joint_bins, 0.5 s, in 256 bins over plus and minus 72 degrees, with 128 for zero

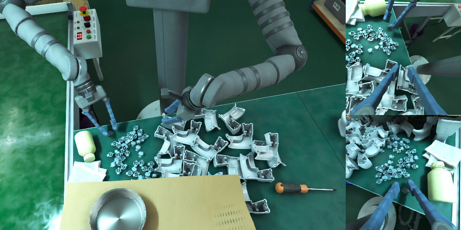R joints 58 57 -91 115 -145 41 13, 505 -150 38, 42 47 -78, 75 -67 0, 23. L joints 47 38 -59 104 -124 95 -68, 447 62 91, -17 -50 -85, -99 9 14, 26. Camera 980 165 872, -57 -9 -82, -16 99 0

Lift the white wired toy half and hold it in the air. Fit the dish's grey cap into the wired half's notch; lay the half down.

149 119 111 103 212 139 4 47 128 128 128 128 128 128 128 53
